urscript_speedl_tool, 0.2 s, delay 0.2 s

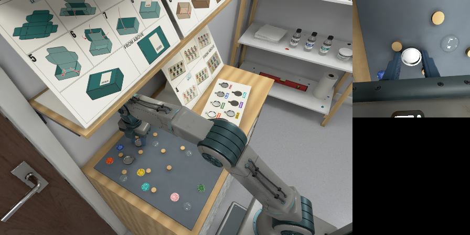R -180 739 511, 0 100 -1, 93 0 -37, 36. Base. Camera 763, -3 76 65, 100 4 0

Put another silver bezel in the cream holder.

speedl(in_tool([0.016, 0.013, -0.055, 0.02, 0.00, -0.09]), a=5)
rq_move(181)
set_base([0.000, 0.000, 0.00])
